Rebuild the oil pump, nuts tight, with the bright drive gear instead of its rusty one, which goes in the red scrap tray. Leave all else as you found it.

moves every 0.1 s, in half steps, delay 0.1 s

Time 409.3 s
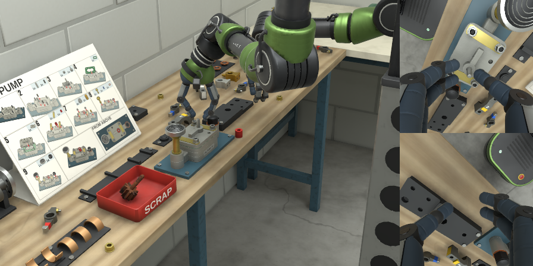C528 R536672637500600500529500404036t500473645i512526647m488526647e616596581 L494663585501600500402501517019t500519645i512482647m488482647e539598501

L505540450500532502500
L503530474
L501518488500508500500
hold
hold
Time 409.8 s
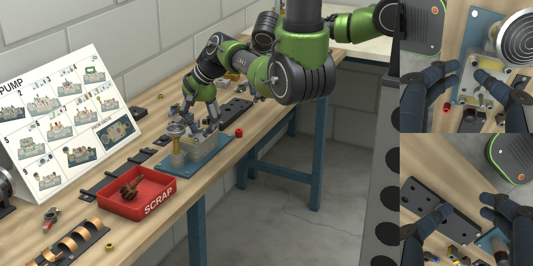C528 R536672637500600500529500404036t500473645i512526647m488526647e616596581 L494670575500600500408500539019t500519645i512482647m488482647e543598490

hold
hold
L498492500
L494488499
L488496499500502500500
L484510498
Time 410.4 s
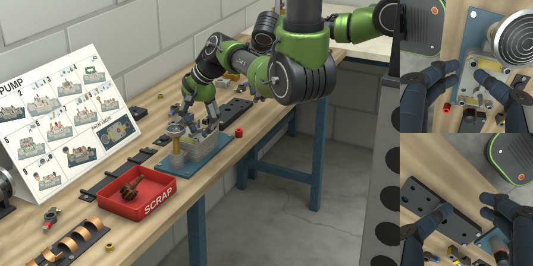C528 R536672637500600500529500404036t500473645i512526647m488526647e616596581 L493669575500600500408500540019t500519645i512482647m488482647e543598490

L482522498
L482528496500502500500
L488528497
L494524497
L498516498
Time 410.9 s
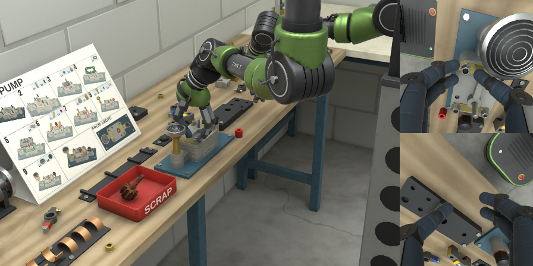C528 R536672637500600500529500404036t500473645i512526647m488526647e616596581 L491673575501600500409501541019t500519645i512482647m488482647e543599492

hold
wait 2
L502500500
hold
Lt500491500i500509500m500508500
Lt500489499i500510499m500510499
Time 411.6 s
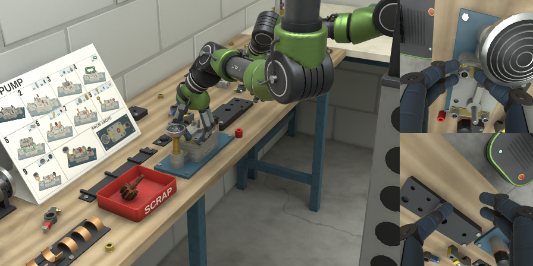C528 R536672637500600500529500404036t500473645i512526647m488526647e616596581 L490675575501600500409501541019t500519645i512482647m488482647e542599492

Li500511499m500510499
Lt500491499m500507499
Lt500489498i500504499m500509498
Lt500487497i500505498m500512496
Lt500485495i500507496m500514494
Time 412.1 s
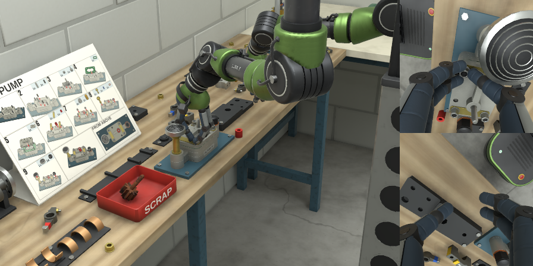C528 R536672637500600500529500404036t500473645i512526647m488526647e616596581 L490675575500600500409500541001t500509647i512493646m488489648e542599493

Lt500484492i500508495m500515493
Lt500484491i500509495
Lt500485492i500510495
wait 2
L502500498500520500500
L502500498502538500500
L502500498502556502500
L502500498502558502500t500498498i500500501
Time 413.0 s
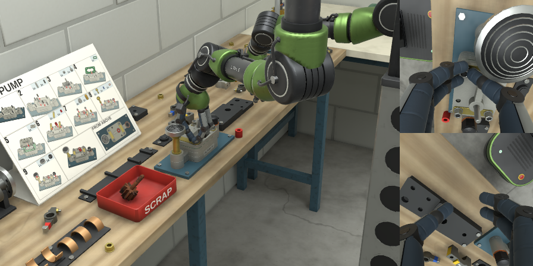C528 R536672637500600500529500404036t500473645i512526647m488526647e616596581 L490675575501600500416501554000t500509646i512494645m488490647e543599491

L502500498500546502500t500496497
Lt500494496i500500502
Lt500490494
Lt500486493i500503500
Lt500483493i500505498
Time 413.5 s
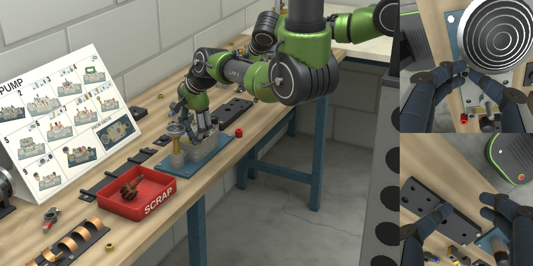C528 R536672637500600500529500404036t500473645i512526647m488526647e616596581 L491675575501600500428501570002t500511645i512492647m488491647e544598490

hold
Lt500498500i500502498m500510495
L502498496t500501500i500501500m500504499
Lt500502500i500499500m500500499
Lt500502499i500498500m500498500
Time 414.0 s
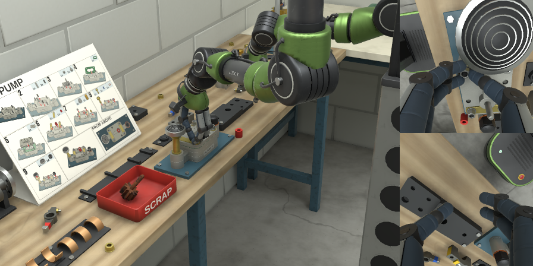C528 R536672637500600500529500404036t500473645i512526647m488526647e616596581 L491675575501600500428501570004t500512646i512491647m488491647e544598490

L500496498t500503499i500496500m500496500
L502486496t500504499i500495500m500495500
L506474497t500507500i500491500m500491500
L519470494t500504501m500492500
L529472491i500495500m500495500
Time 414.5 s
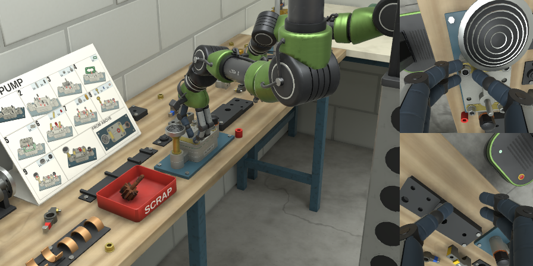C528 R536672637500600500529500404036t500473645i512526647m488526647e616596581 L491672575500600500428500570018t500519645i512484647m488483647e545598489

L527482491m500499500
hold
L508496497
L504498498
hold
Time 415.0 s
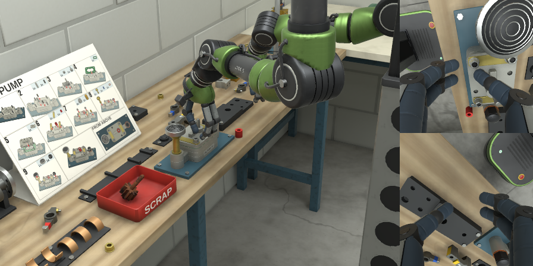C528 R536672637500600500529500404036t500473645i512526647m488526647e616596581 L494670574500600500428500570020t500519646i512482647m488482647e546598486

hold
R490508479 L503476488500496500500
R477518457 L503454476500490500500
R459530429 L502436444500476500500
R447540410 L503432414500464500500
R441546397 L504438386500450500500
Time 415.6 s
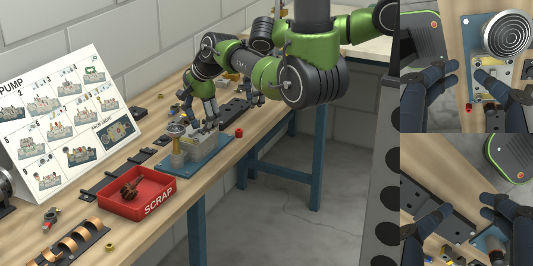C528 R531676629500600500529500404036t500473645i512526647m488526647e615597585 L495662568500600500422500563020t500519646i512482647m488482647e549597481

R439546395 L504448370500442500500
R448540408 L505460362500438500500
R457530429 L503470358500436500500
R475520455 L506478356498436500500
R488510477 L506482356498436500500
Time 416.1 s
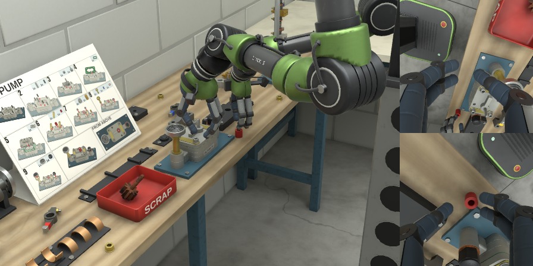C528 R521684612500600500529501404036t500473645i512526647m488526647e607598590 L495654542501600501404501527020t500519646i512482647m488482647e562592467

L506486356498436502500
L506490356498436502500
L507494358498436502500
L507496366498440500500
L506500386498450500500
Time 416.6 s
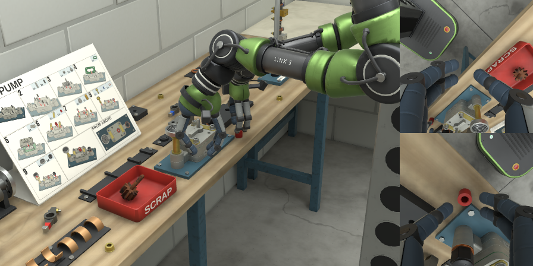C528 R521684611500600500529500404036t500473645i512526647m488526647e607598590 L496652517500600501401500489020t500519646i512482647m488482647e577585464

L504500412498462500500
L502500446498476500500
L501500472
hold
hold
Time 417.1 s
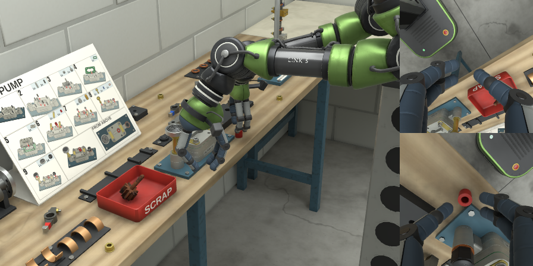C528 R521684611500600500529500404036t500473645i512526647m488526647e607598590 L496652503501600500405501468020t500519646i512482647m488482647e590582474

hold
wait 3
R500500502 L500500502
hold
R500500502
hold
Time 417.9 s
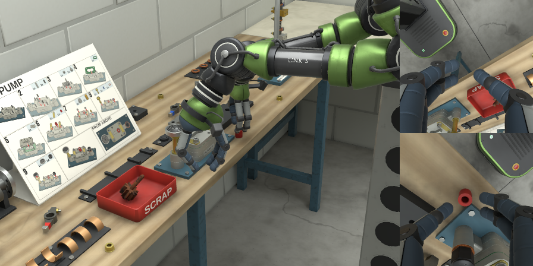C528 R521684611500600500529500404036t500473645i512526647m488526647e607598590 L496652503501600500405501468020t500519646i512482647m488482647e590582474

hold
R506514505
R507528507
R507536507
R506534505
R504524502
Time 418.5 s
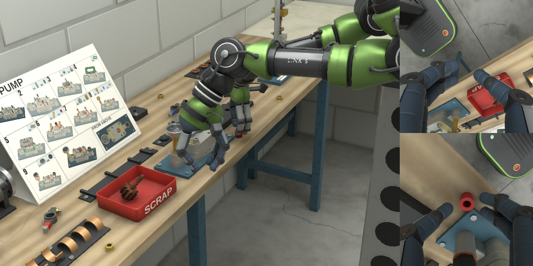C528 R521688612500600500529500404036t500473645i512526647m488526647e606598590 L496652503501600500405501468020t500519646i512482647m488482647e590582474

hold
hold
hold
hold
Rt500504500i500496500m500496500
Rt500505500i500495500m500495500
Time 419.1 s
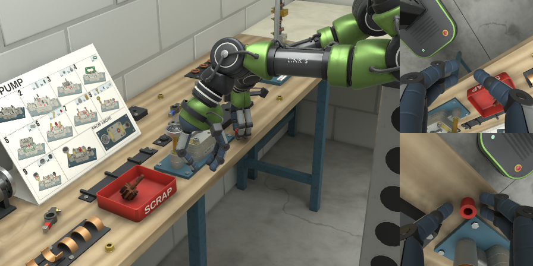C528 R522690612500600500529500404035t500473645i512525647m488526647e605598590 L496652503501600500405501468020t500519646i512482647m488482647e590582474

Rm500495500
Rt500505500i500495500m500495500
Rt500505500i500495500m500495500
Rt500505500i500495500m500495500
Rt500505500i500495500m500495500
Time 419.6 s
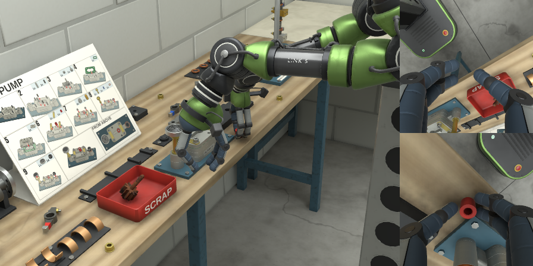C528 R522690612500600500529500404021t500481645i512519647m488519647e605598590 L496652503501600500405501468020t500519646i512482647m488482647e590582474

Rt500505500i500495500m500495500
Rt500505500i500495500m500495500
Rt500499500i500495500m500500499
Rt500502499i500499499m500497499
Rt500506497i500496498m500494498
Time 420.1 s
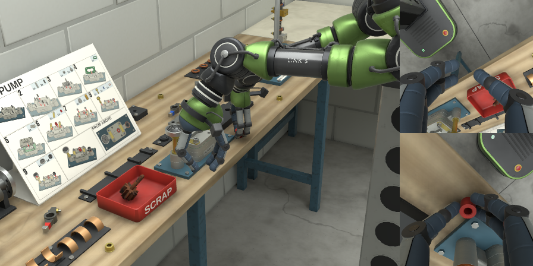C528 R522690612500600500529500404015t500483646i512513647m488516647e605598590 L496652503501600500405501468020t500519646i512482647m488482647e590582474

Rt500511496i500495498m500492498
Rt500509497i500496498m500493498
R500498500
R500490500i500495498
R500480500m500492497
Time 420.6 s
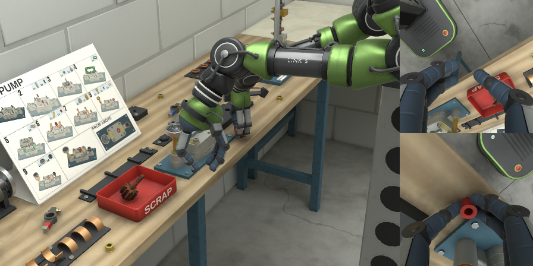C528 R522690612500600500529500404012t500485645i512513646m488516647e605598590 L496652503501600500405501468020t500519646i512482647m488482647e590582474

R500472500
R502470498
R502478498t500508497
Ri500494498
R500494500
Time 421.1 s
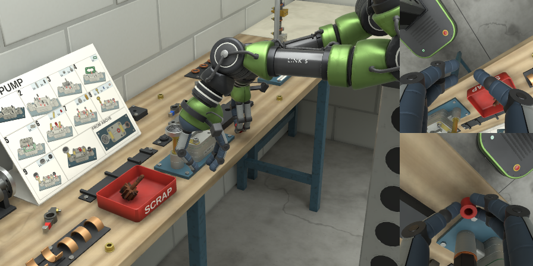C528 R522686612500600500529500404012t500485645i512513646m488515647e607598590 L496652503501600500405501468020t500519646i512482647m488482647e590582474

Rm500491497
Rt500509497
hold
R500494500i500494498
R494474495500498500500
R485450488500496500500
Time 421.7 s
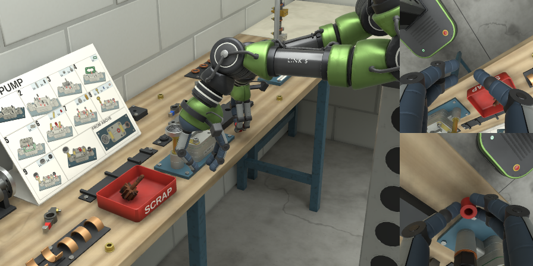C528 R522685612500600500529500404012t500485645i512513646m488515647e607598590 L496652503501600500405501468020t500519646i512482647m488482647e590582474

R463426474500492500500t500510496m500490496
R440412459500488500500
R417410447500484500500
R404418435500480500500 L500500500
R395432430500478500500
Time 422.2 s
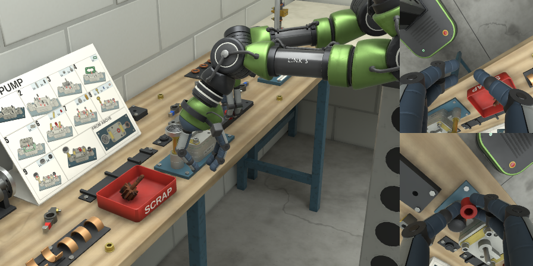C528 R510670605499600500537500407012t500486645i512513646m488515647e602599591 L496652503501600500405501468020t500519646i512482647m488482647e590582474

R395446428500478500500
R408466438500482500500
R429484452498486500500
R457496469
hold
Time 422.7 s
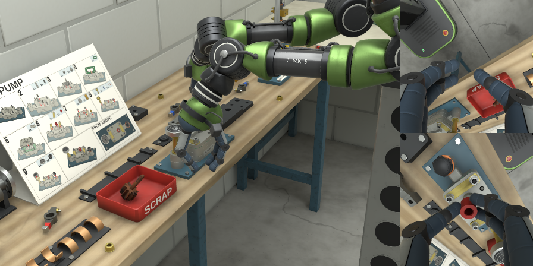C528 R493663594500600500547500412012t500486645i512513646m488515647e587598589 L496652503501600500405501468020t500519646i512482647m488482647e590582474

R494500495500498500500
R500500500
hold
hold
R500506500
R502512500
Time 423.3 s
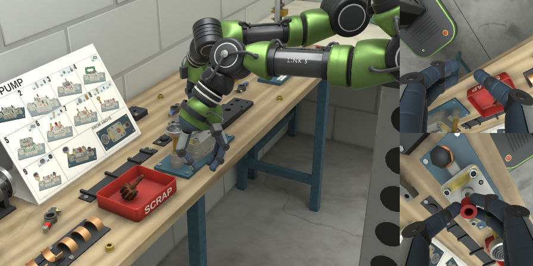C528 R492663593500600500548500412012t500486645i512513646m488515647e586598589 L496652503501600500405501468020t500519646i512482647m488482647e590582474

R502518500
R502522500
R502526500
R502528500
R502532500
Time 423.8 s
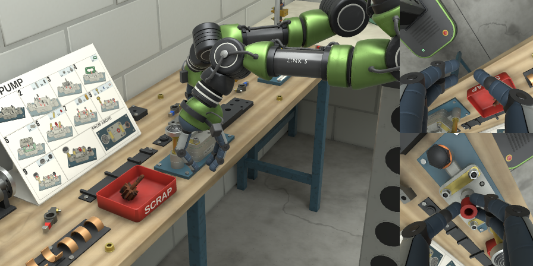C528 R492667593500600500548500412012t500486645i512513646m488515647e585598589 L496652503501600500405501468020t500519646i512482647m488482647e590582474

R502530500
R502522500
hold
hold
Rt500507498i500494498m500491497
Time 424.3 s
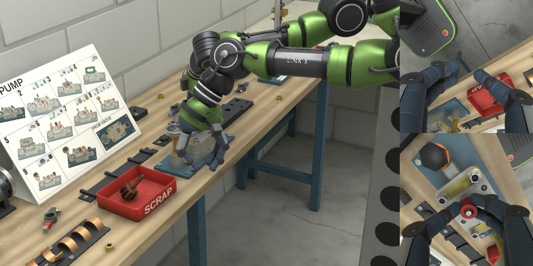C528 R492672593500600500548500412008t500487644i512512646m488514646e585598589 L496652503501600500405501468020t500519646i512482647m488482647e590582474

hold
hold
Rt500504498i500497499m500495498
Rt500501499i500499500m500499500
Rt500500499i500501500m500501500
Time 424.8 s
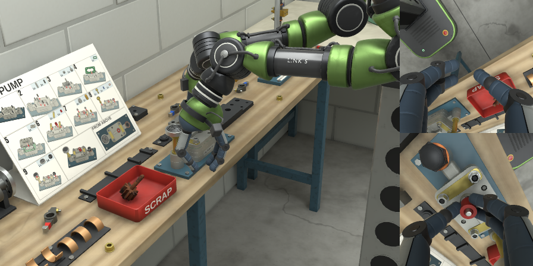C528 R492672593500600500548500412011t500485645i512512646m488515647e585598589 L496652503501600500405501468020t500519646i512482647m488482647e590582474

Rt500499500i500503500m500502500
R500500500t500497500i500504500m500503500
Rt500495500i500507500m500505499
Rt500494500i500507500m500505499
Rt500496500i500505500m500502499
Rm500501500
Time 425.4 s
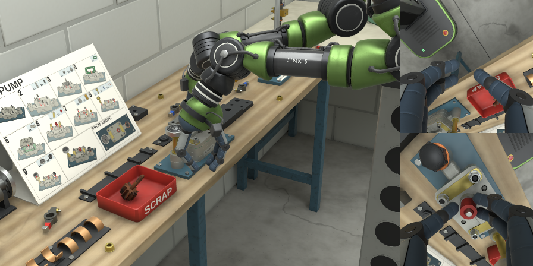C528 R492672593500600500548500412024t500479645i512520646m488521646e584598589 L496652503501600500405501468020t500519646i512482647m488482647e590582474

hold
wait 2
R502492500
R502478500
R502464500
R502456500
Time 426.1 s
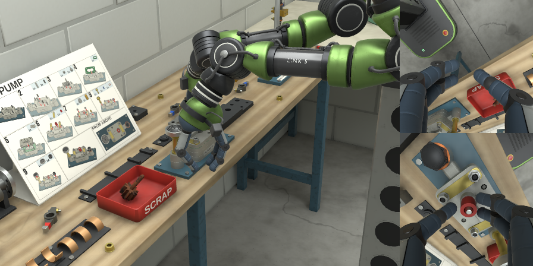C528 R492670593500600500548500412026t500478645i512521646m488522646e585598589 L496652503501600500405501468020t500519646i512482647m488482647e590582474

R502460500
hold
hold
hold
R502498500
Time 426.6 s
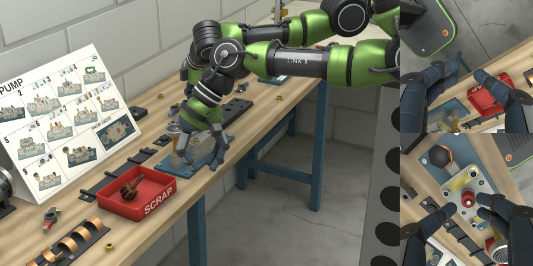C528 R492665593500600500548500412026t500478645i512521646m488522646e586598589 L496652503501600500405501468020t500519646i512482647m488482647e590582474

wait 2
R526490505500504500500t500490500i500509500m500509500
R553478508500508500500
R587464514500514500500
R613454516500520502500
R631448520500522500500
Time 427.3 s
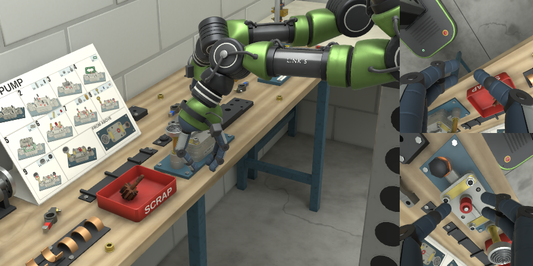C528 R498662594500600500545500411043t500469645i512529646m488529646e592598590 L496652503501600500405501468020t500519646i512482647m488482647e590582474

R639444521500524500500
R639444521500524500500
R633446521500524500500
R613454516500520498500
R587464514500516498500
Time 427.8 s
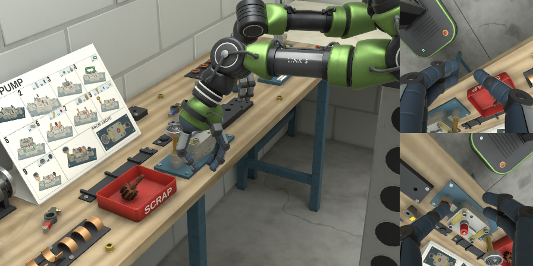C528 R524652598499600500531500405045t500468645i512530646m488531646e615597593 L496652503501600500405501468020t500519646i512482647m488482647e590582474

R555478508
hold
hold
R502498500
hold
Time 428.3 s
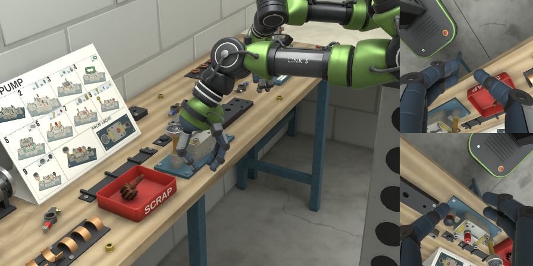C528 R535647600499600500524500403045t500468645i512530646m488531646e625595594 L496652503501600500405501468020t500519646i512482647m488482647e590582474

hold
hold
hold
hold
hold
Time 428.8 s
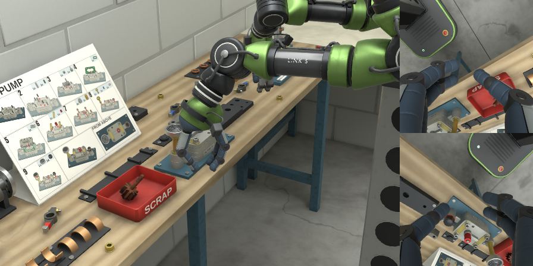C528 R535647600500600500524500403045t500468645i512530646m488531646e625595594 L496652503501600500405501468020t500519646i512482647m488482647e590582474

hold
hold
hold
hold
hold
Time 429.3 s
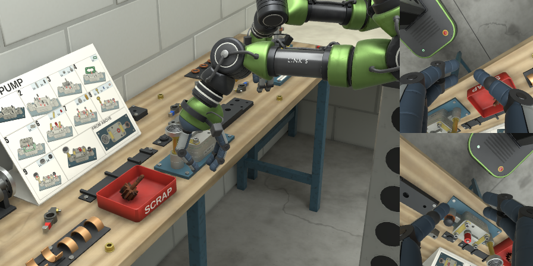C528 R535647600500600500524500403045t500468645i512530646m488531646e625595594 L496652503501600500405501468020t500519646i512482647m488482647e590582474

done
